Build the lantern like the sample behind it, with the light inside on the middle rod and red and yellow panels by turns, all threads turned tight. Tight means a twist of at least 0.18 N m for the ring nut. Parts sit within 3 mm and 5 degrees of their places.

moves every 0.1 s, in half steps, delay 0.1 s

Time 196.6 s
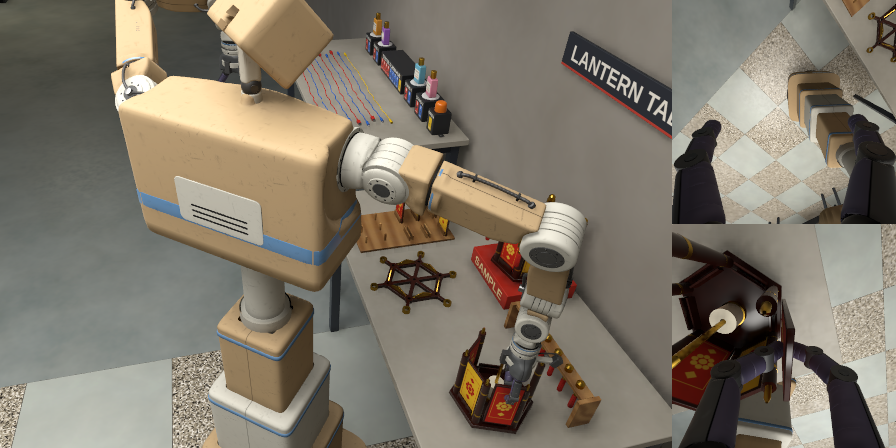C538 R603765434499600496484496401000t500494645i500510646e591641424 L437664589500600500589500455126t500575646i500426647e385589575

R500496508
R499498516
R500500520
R500500520500500498500
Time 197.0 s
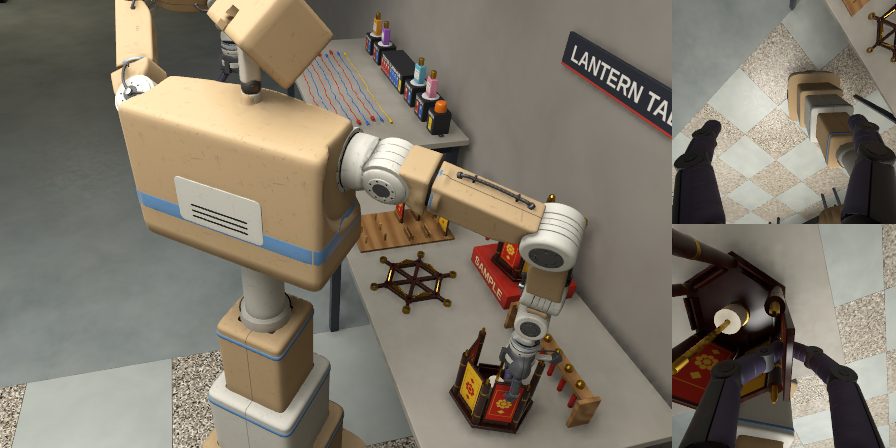C538 R603765436499600497484496401000t500494645i500510646e591641424 L437664589500600500589500455126t500575646i500426647e385589575

R499498513
hold
hold
hold
R498498498
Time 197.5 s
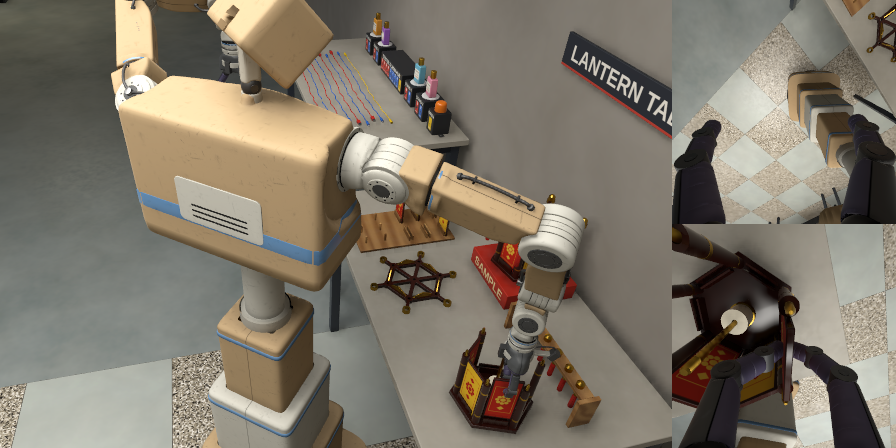C538 R603765438500600496484496401000t500494645i500510646e591642425 L437664589500600500589500455126t500575646i500426647e385589575

R498500500
R498502500
R498504500
R498508500
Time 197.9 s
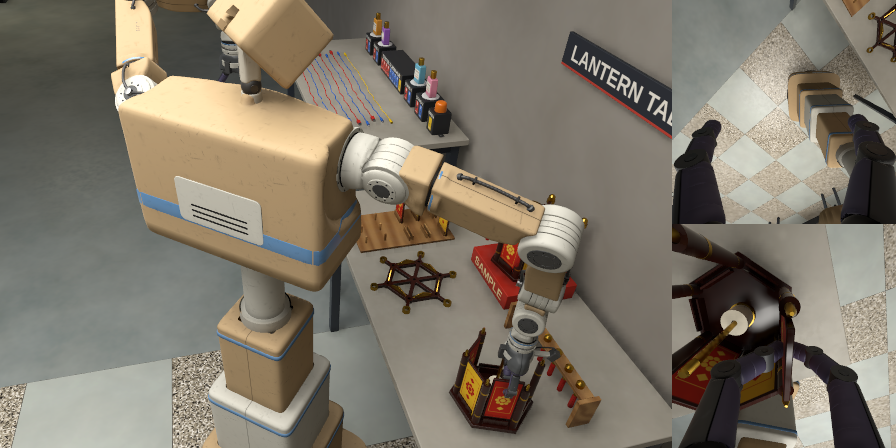C538 R603766439500600496484496401000t500494645i500510646e591643425 L437664589500600500589500455126t500575646i500426647e385589575

R496510499
R496508499
R498508498
R498508498
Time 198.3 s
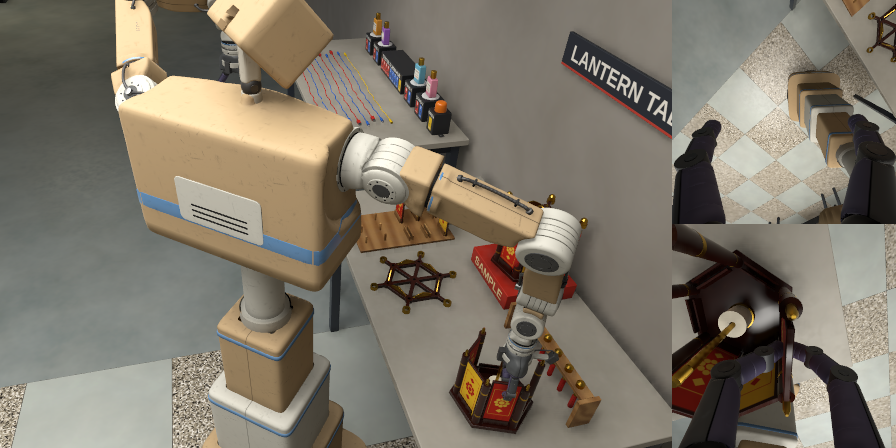C538 R603768439500600496484496401000t500494645i500510646e591645426 L437664589500600500589500455126t500575646i500426647e385589575

R498508498
R498508498
R498510500
R498510500
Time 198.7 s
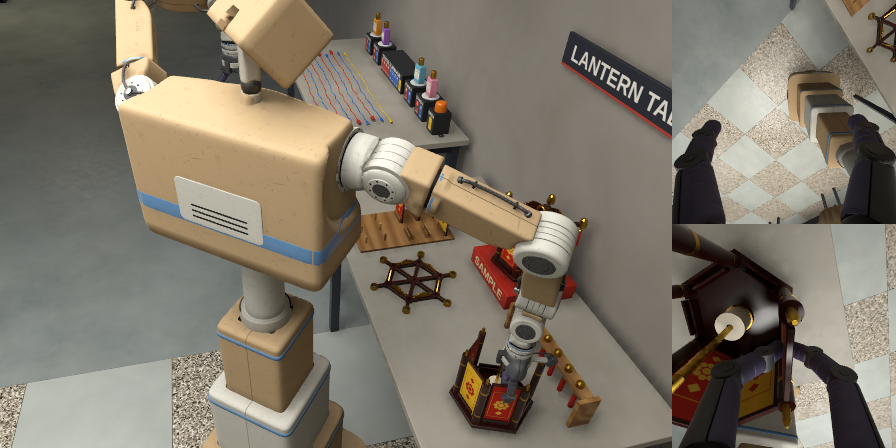C538 R603771439500600496484496401000t500494645i500510646e591647427 L437664589500600500589500455126t500575646i500426647e385589575

R498508498
hold
R498496498
hold
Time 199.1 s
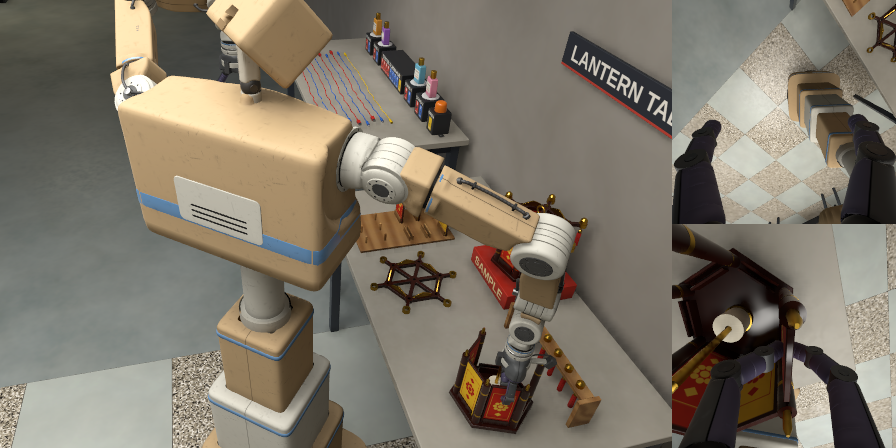C538 R603772439500600496484496401000t500494645i500510646e590649427 L436664589500600500589500455126t500575646i500426647e385589575

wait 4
Rt500509496i500484493
Rt500501500i500499500
Rt500498500i500502500
Rt500496500i500504500
Rt500491500i500506500
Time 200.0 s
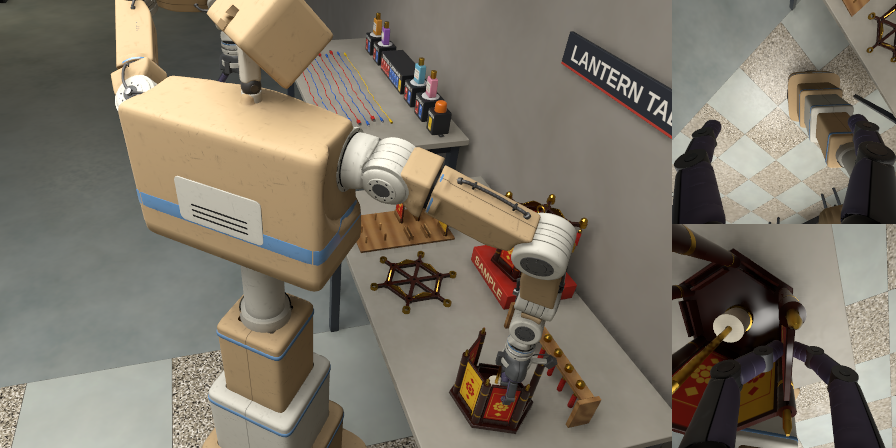C538 R603772439500600496484496401003t500492646i500512646e590649427 L437664589500600500589500455126t500575646i500426647e385589575

Rt500490500i500507500
Rt500494500i500503500
hold
R496484499
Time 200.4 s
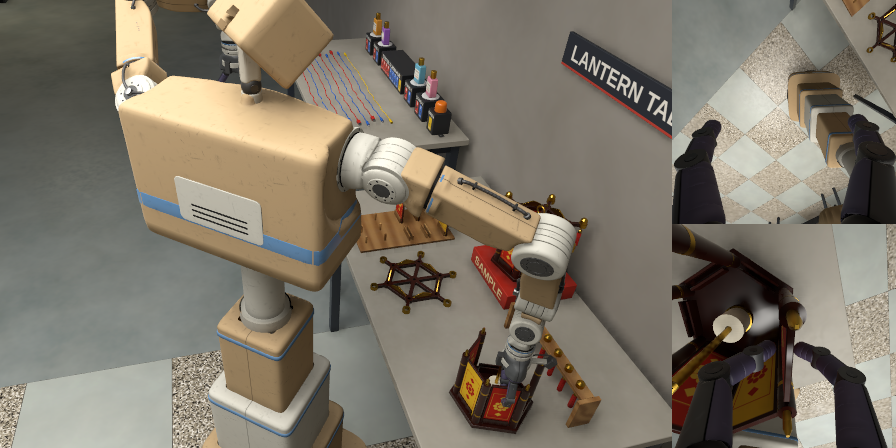C538 R603772439500600496484496401019t500483646i500518646e590649427 L437664589500600500589500455126t500575646i500426647e385589575

R498460498
R498438500500504500500t500496500i500503500
R498424500500510500500
R498430502502520502500
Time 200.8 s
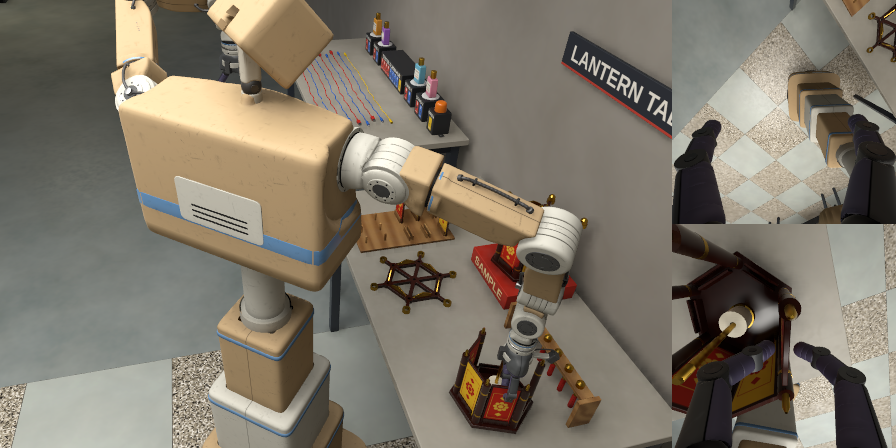C538 R603765439500600496483496401019t500482646i500518646e591643425 L437664589500600500589500455126t500575646i500426647e385589575

R501448506502530502500
R503466514500538500500
R506478519500540500500
R509482525500540500500
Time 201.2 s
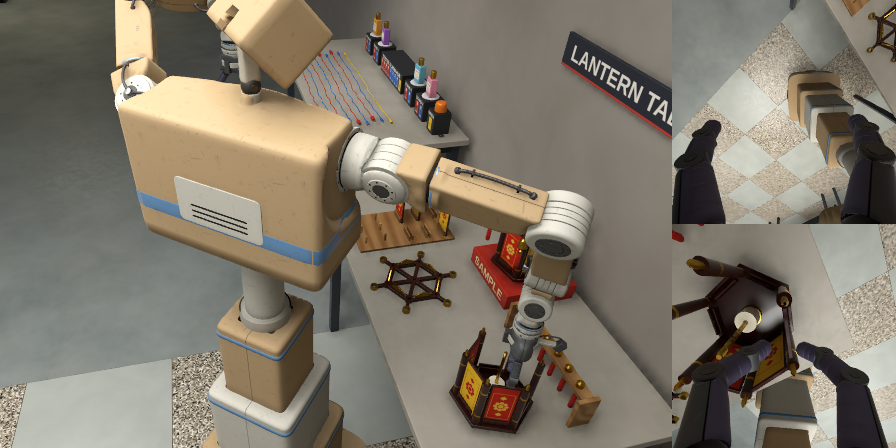C538 R604755440499600497465497407025t500479646i500520646e592633423 L437664589500600500589500455126t500575646i500426647e385589575

R510486531500540500500
R511488534500540500500
R511490534502540498500
R511490534502540498500
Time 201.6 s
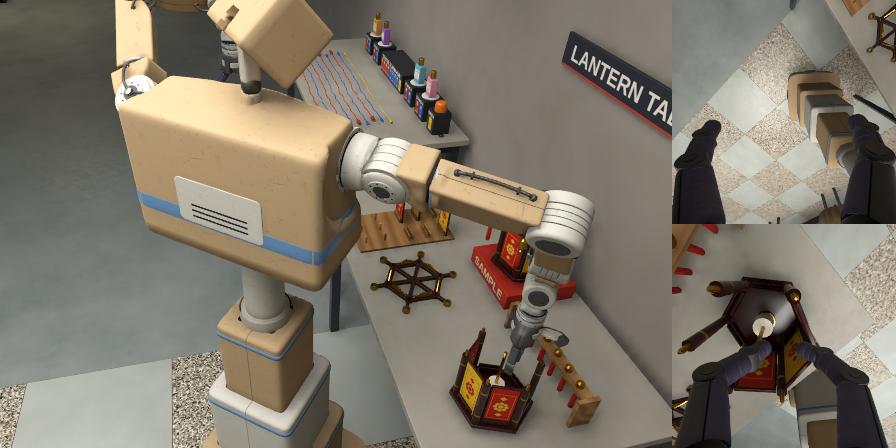C538 R607752446498600498439497421025t500479646i500520646e592634424 L437664589500600500589500455126t500575646i500426647e385589575

R513490534500540498500
R511490534500540500500
R512490536500540500500
R511490534500540500500
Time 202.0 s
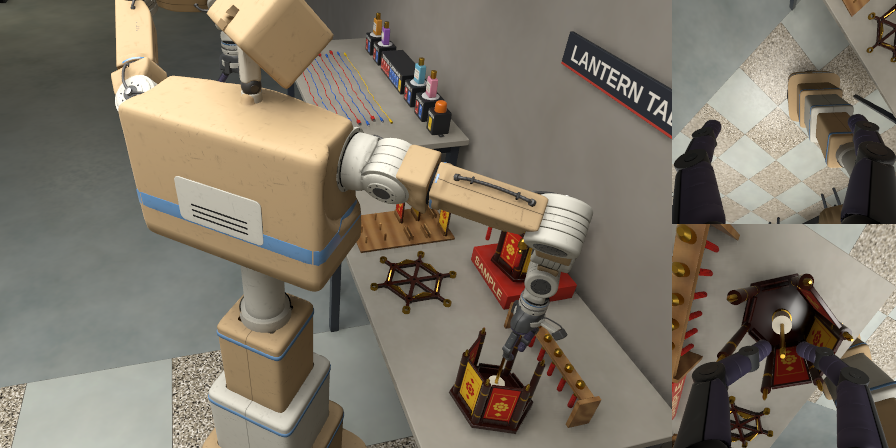C538 R610751454499600499419498442025t500479646i500520646e593637426 L437664589500600500589500455126t500575646i500426647e385589575

R512490536502540498500
R511490534502540498500
R511490534500540500500
R511490534500540500500
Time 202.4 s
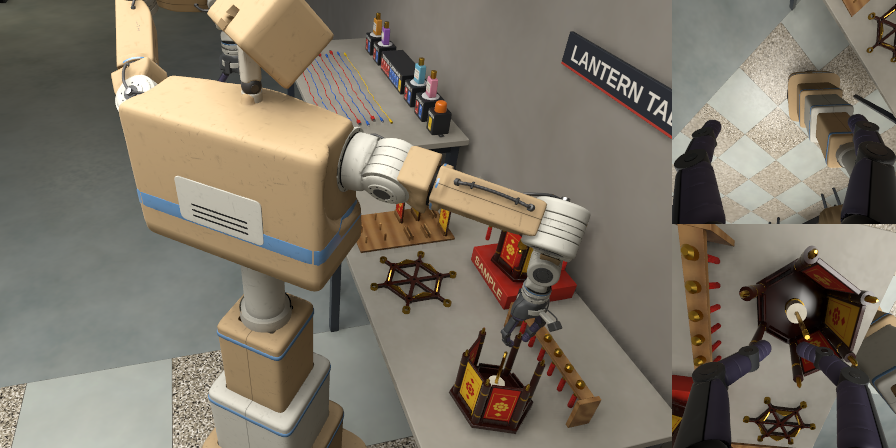C538 R613749461499600500406499467025t500479646i500520646e593640429 L437664589500600500589500455126t500575646i500426647e385589575

R511490534500540498500
R511490534500540498500
R511490534500540498500
R511490534502538500500
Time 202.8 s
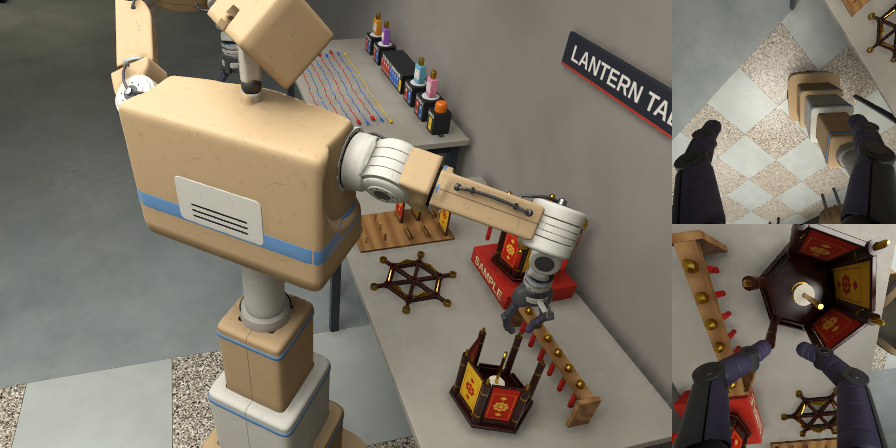C538 R616748469499600500400499496025t500479646i500520646e594643433 L437664589500600500589500455126t500575646i500426647e385589575

R511490532502536500500
R508492527500532500500
R504494520500524498500
R502494510500514498500
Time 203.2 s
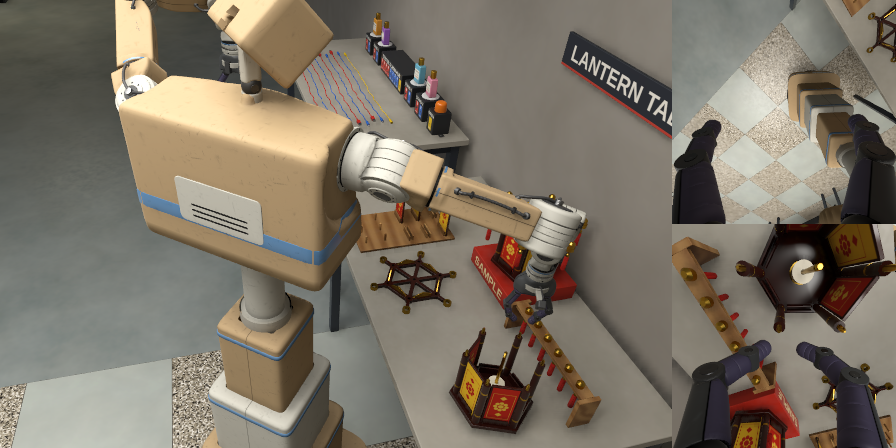C538 R619747475499600500402499522025t500479646i500520646e594647438 L437664589500600500589500455126t500575646i500426647e385589575

hold
hold
hold
hold
hold
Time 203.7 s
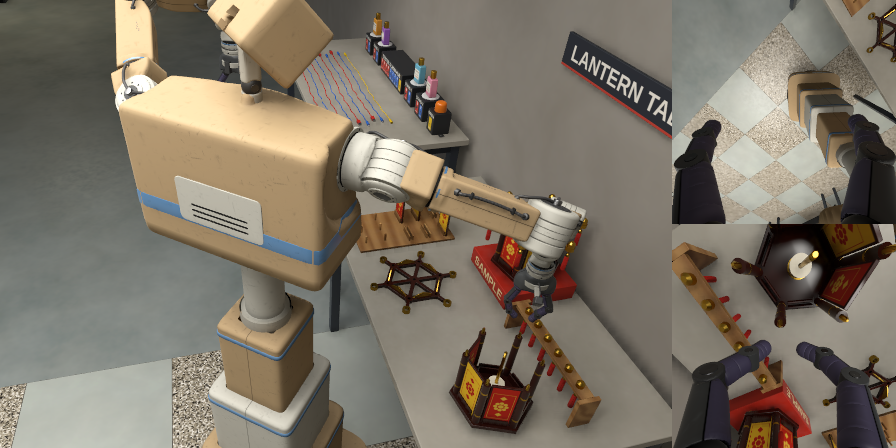C538 R619746477500600500404500528025t500479646i500520646e594647439 L437664589500600500589500455126t500575646i500426647e385589575

B501501501
B505503504
R496496501 B510506508
B515509513
B519512518
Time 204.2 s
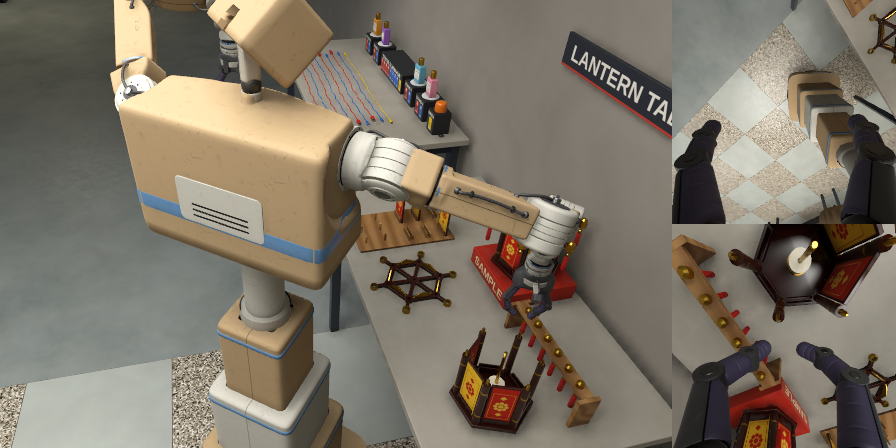C538 R619746481500600500404500527025t500479646i500520646e594648443 L435664590500600500590500456126t500575646i500426647e384589576

B524516523
B529519526
B533522530
B536524533
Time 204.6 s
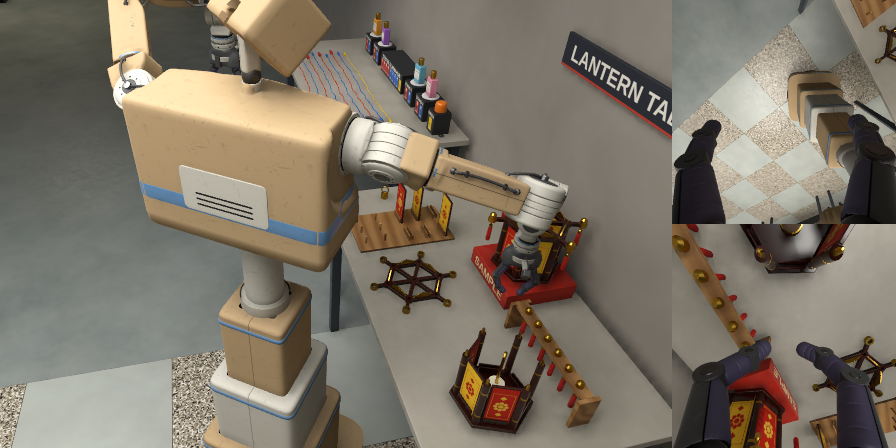C538 R617746502500600500402500521025t500479646i500520646e595648463 L427664601500600500593500462126t500575646i500426647e376589583

B540526537
B542528539
B544530541
B545531541
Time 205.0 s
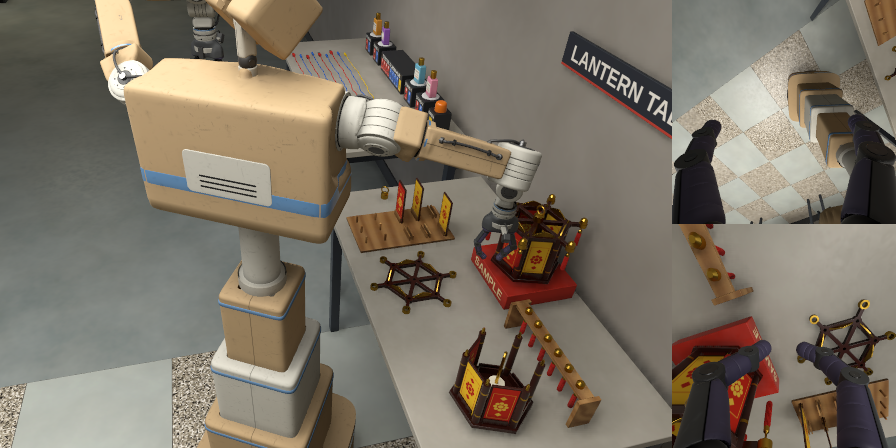C538 R611746537500600500401500511025t500479646i500520646e593648496 L412664616500600500596500472126t500575646i500426647e364589593

B546531542
B546531542
B546531543
B545530541
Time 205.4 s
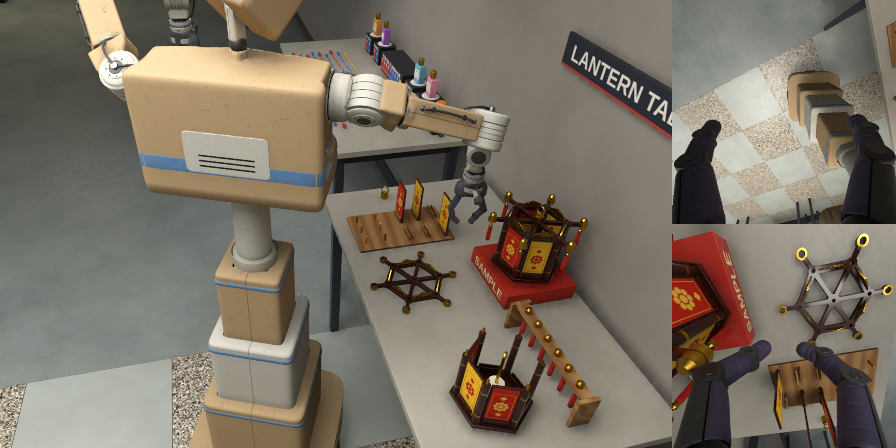C538 R599746578500600500400500498025t500479646i500520646e587647534 L392664631500600500599500484126t500575646i500426647e347589603

B543528539
B542527538
B539526536
B535523532
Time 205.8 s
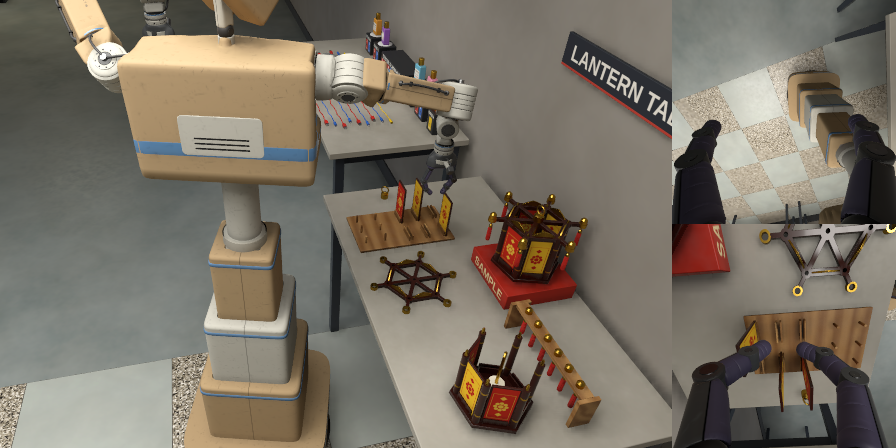C538 R584746615500600500401500487025t500479646i500520646e576647570 L372664644500600500600500495126t500575646i500426647e330589610

B531521528
B527518525
B523515521
B518512517
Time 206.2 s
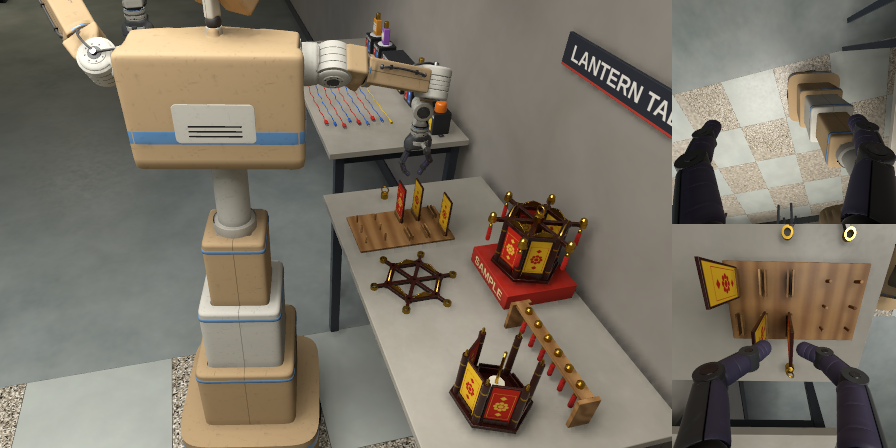C538 R569746641500600500402500478025t500479646i500520646e566647595 L355664652500600500600500504126t500575646i500426647e317588615

B514509512
B509505508
hold
hold
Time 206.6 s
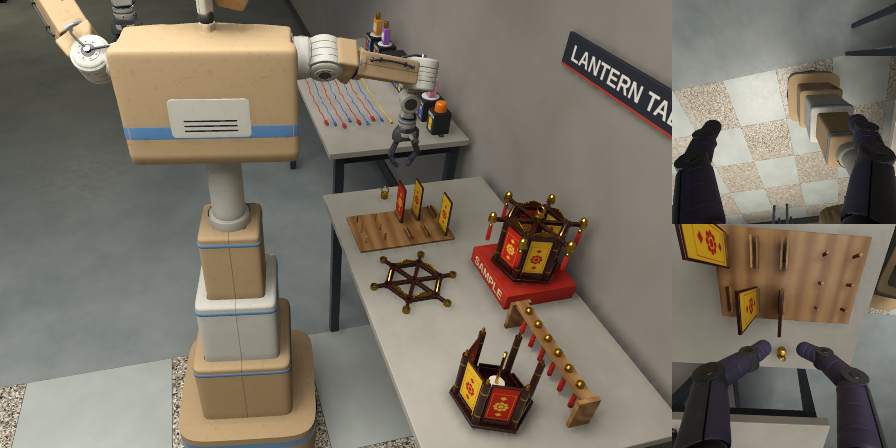C538 R562746653500600500403500475025t500479646i500520646e561647607 L348664655500600500600500508126t500575646i500426647e311588616

hold
hold
hold
R496500499
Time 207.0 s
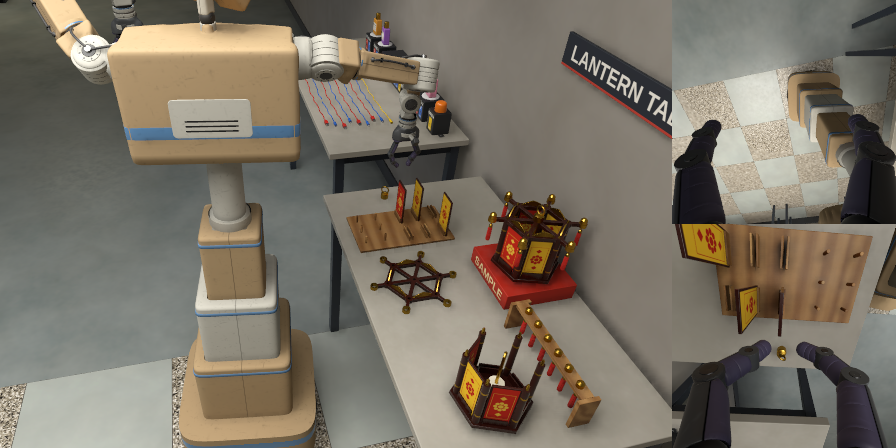C538 R563746653500600500403500474025t500479646i500520646e561647607 L348664655500600500600500508126t500575646i500426647e311588616

R502518491500502500500
R507540484500504500500
R509566484500506500500
R509586484500506500500
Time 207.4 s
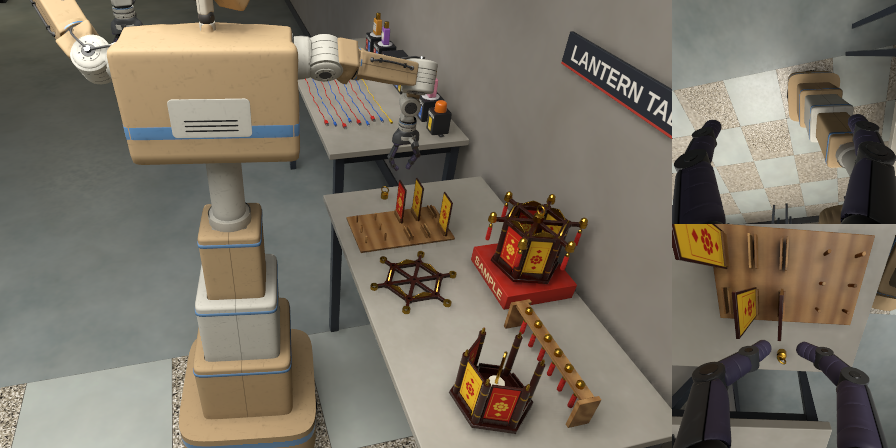C538 R563751652500600500403500476025t500479646i500520646e560650607 L348664655500600500600500508126t500575646i500426647e311589616

R504584489
R501574494502502498500
R497556496
R497540496
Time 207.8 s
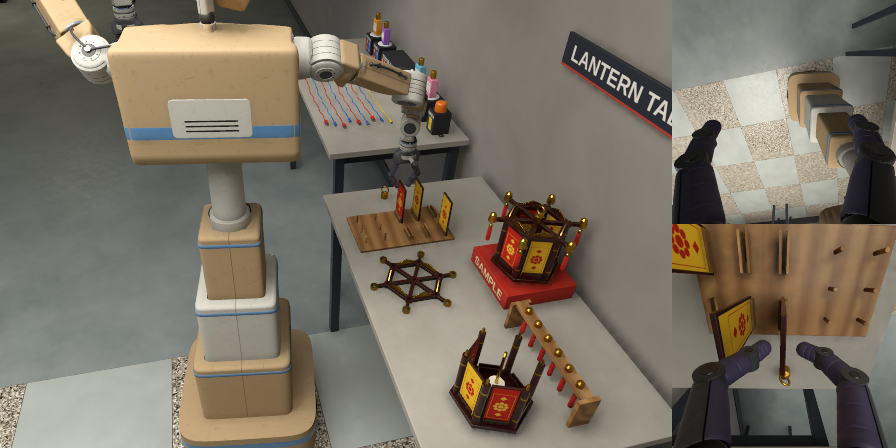C538 R565768650499600499402499479025t500479646i500520646e553661611 L348664655500600500600500508126t500575646i500426647e311589616

R500520498
R500504498
hold
hold
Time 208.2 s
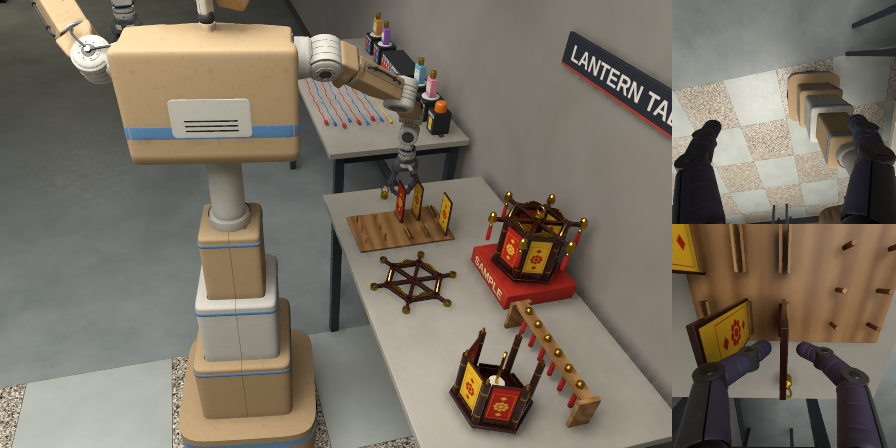C538 R565774650500600500402500479025t500479646i500520646e549665614 L348664655500600500600500508126t500575646i500426647e311589616

R498496498500498500500
Rt500504500i500496500
R496496501500498500500
Rt500504500
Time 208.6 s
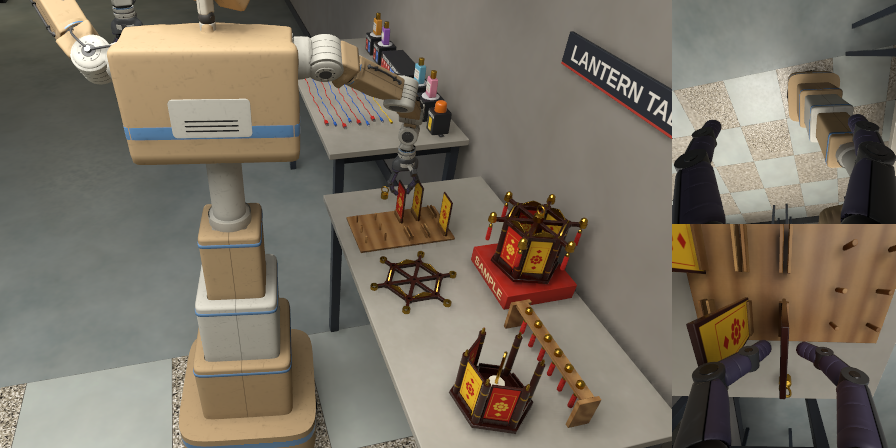C538 R565774650500600500402500478024t500479646i500520646e549665614 L348664655500600500600500508126t500575646i500426647e311589616

Rt500504500i500496500
Rt500504500i500496500
Rt500504500i500496500
Rt500504500i500496500
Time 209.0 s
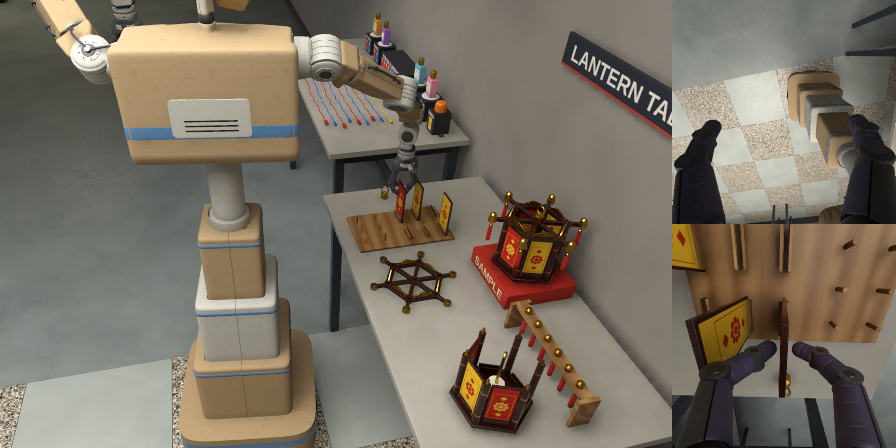C538 R564774650500600500403500477014t500485646i500515646e549665614 L348664655500600500600500508126t500575646i500426647e311589616

Rt500504500i500496500
Rt500504500i500496500
Rt500504500i500496500
Rt500502500i500498500
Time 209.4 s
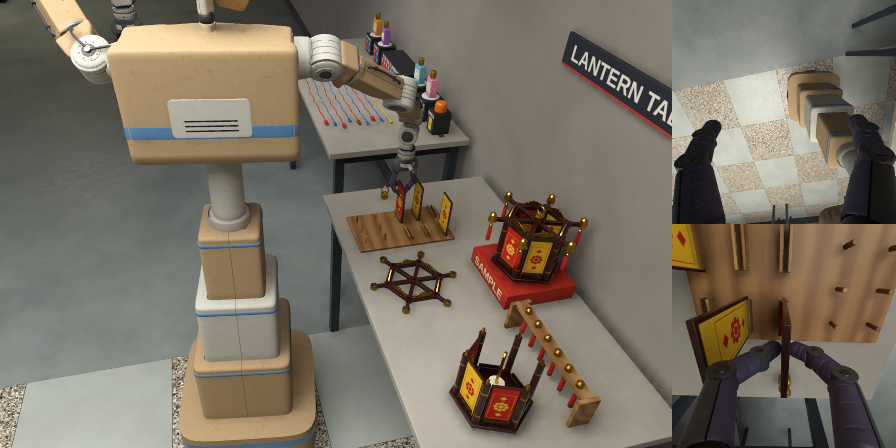C538 R565774650500600500403500477005t500490646i500511646e549665614 L348664655500600500600500508126t500575646i500426647e311589616

Rt500506497i500489495
Rt500514492i500478488
Rt500519489i500470482
R497492496i500472483
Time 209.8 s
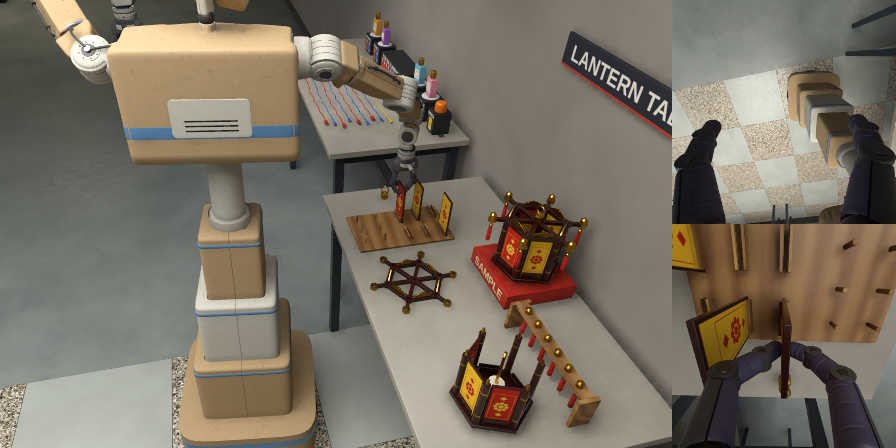C538 R565774650500600500403500477000t500492645i500509646e549665614 L348664655500600500600500508126t500575646i500426647e311589616

R497472496t500518490
R499446496
R499416496i500472484
R499396496
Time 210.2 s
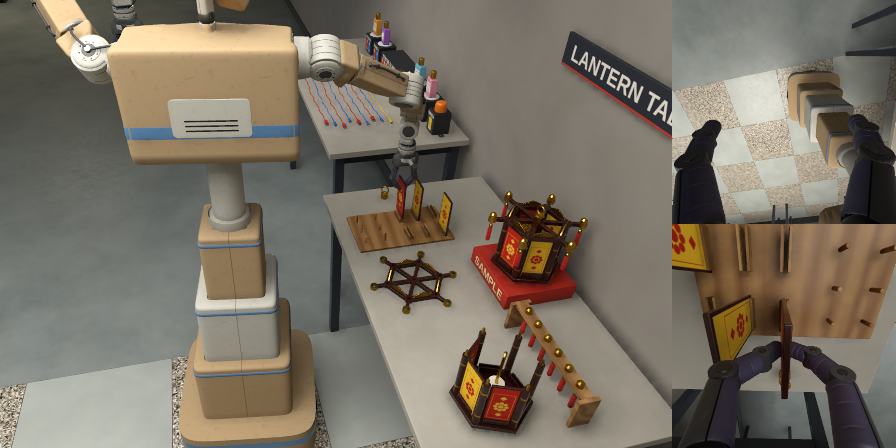C538 R565767650500600500403500478000t500492645i500509645e553661612 L348664655500600500600500508126t500575646i500426647e311589616

R497382496
R497382496
R498384498498496500500
R501390494498492500500
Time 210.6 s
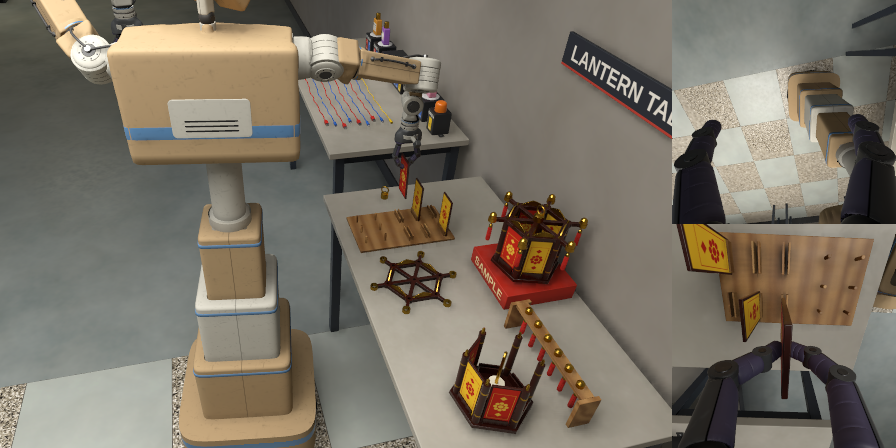C538 R565744650501600500403501477000t500492645i500509645e561647605 L348664655500600500600500508126t500575646i500426647e311589616

R509412476498480502500
R519438455498468502500
R530464437498460502500
R537476423498458502500
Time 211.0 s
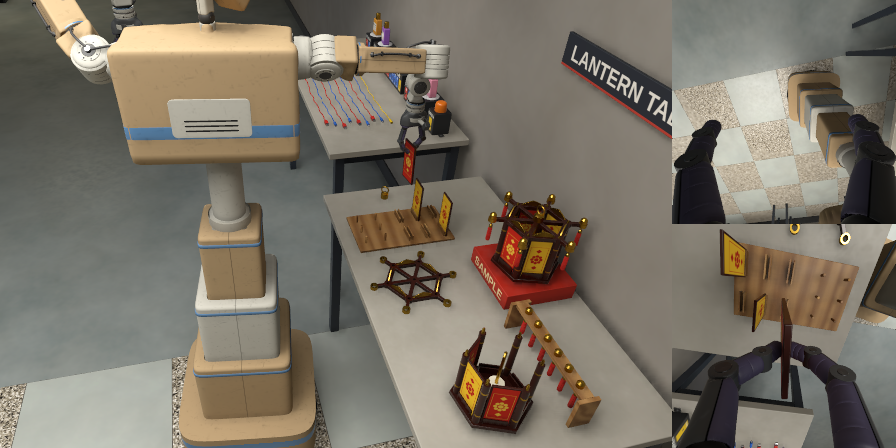C538 R568728644500600499408500461000t500492645i500509645e565635599 L348664655500600500600500508126t500575646i500426647e311589616

R540482416500460502500
R540482416500462502500
R538482418500462502500
R535484423498464502500e495456468
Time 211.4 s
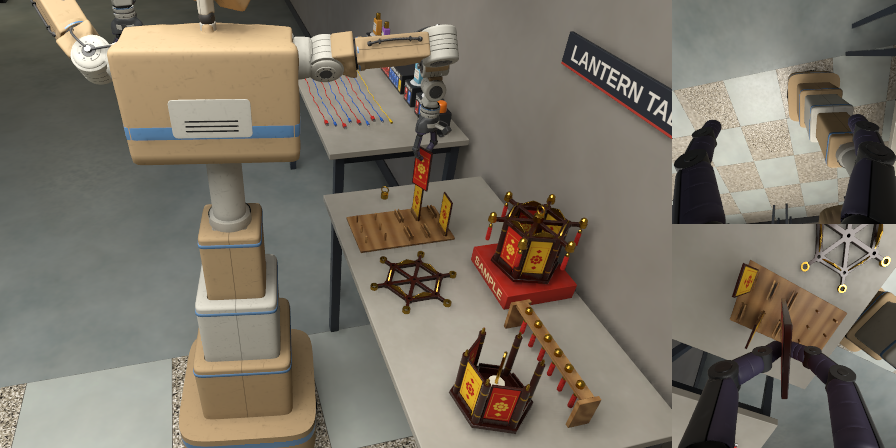C538 R576725628499600499423499436000t500492645i500509645e567621589 L348664655500600500600500508126t500575646i500426647e311589616

R528486437498470502500e496472472
R519488455500478500500e496480482
R509492476
R502496489
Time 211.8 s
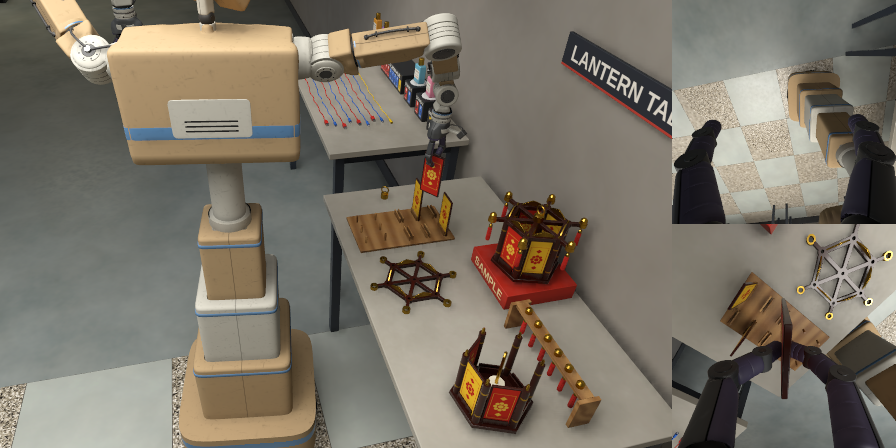C538 R582723616499600498437498423000t500492645i500509645e566613583 L348664655500600500600500508126t500575646i500426647e311589617

R499496496500500500500
hold
hold
R498498498
B497497497
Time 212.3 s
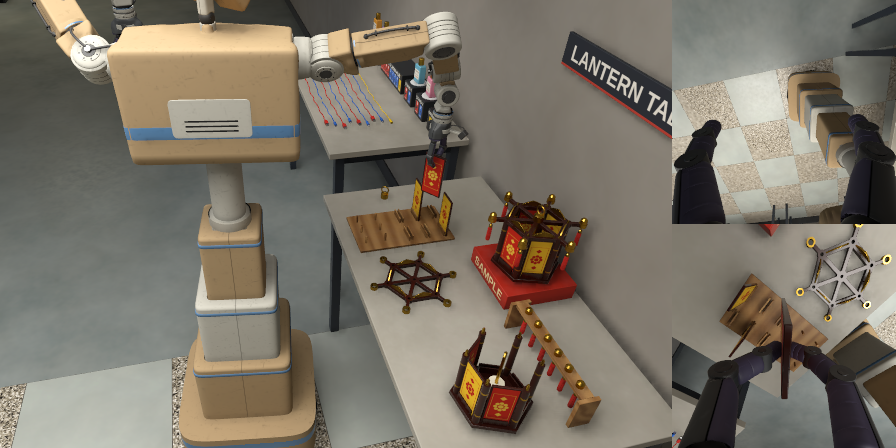C538 R582723616499600498437498422000t500492645i500509645e566612582 L348664655500600500600500508126t500575646i500426647e311589617

B493493490
B487487483
R503498493 B481482476
B476478470
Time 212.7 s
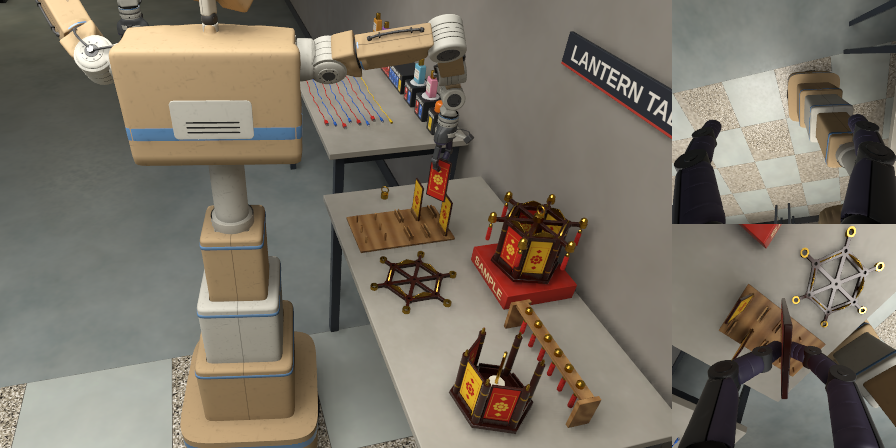C538 R587723608499600498434498425000t500492645i500509645e569612576 L354664655500600499600500504126t500575646i500426647e315589617

B472474464
B468470459
B464466454
B461464451
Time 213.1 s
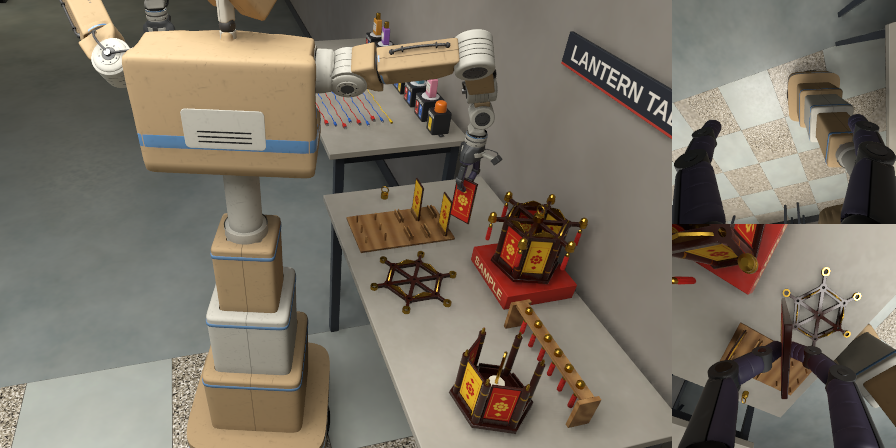C538 R602723578499600499427498432000t500492645i500509645e579612551 L376664650500600500600500493126t500575646i500426647e331588617

B459463449
B458462447
B458463448
B459463449
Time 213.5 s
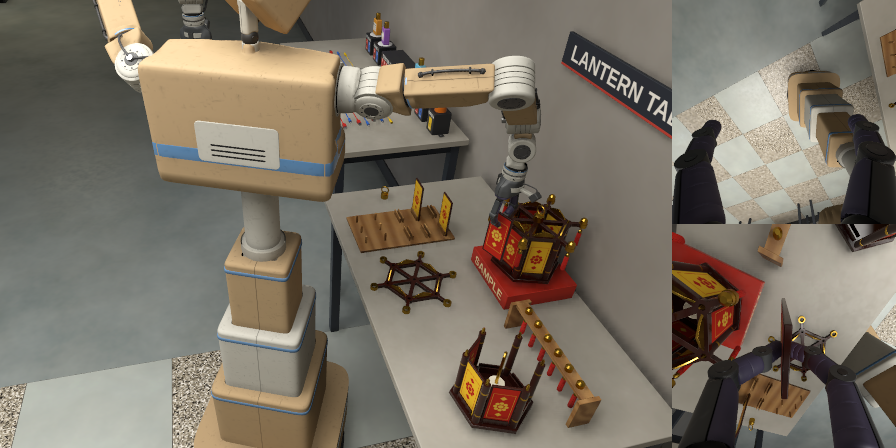C538 R617723535498600499417498444000t500492645i500509645e591612513 L405664640500600500598500479126t500575646i500426647e355589614

B462465452
B465467455
B467470458
B471474463
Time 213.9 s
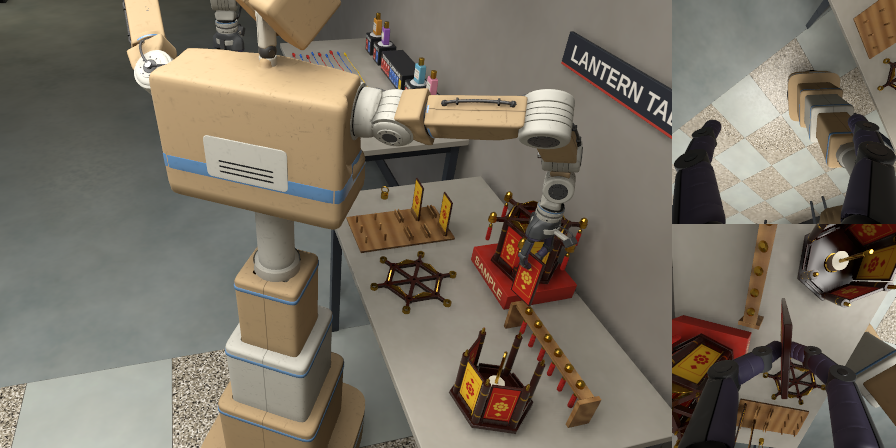C538 R625723494498600499410498456000t500492645i500509645e596612475 L429664627500600500594500466126t500575646i500426647e377589608

B476478469
B481482476
B486486482
B492492490
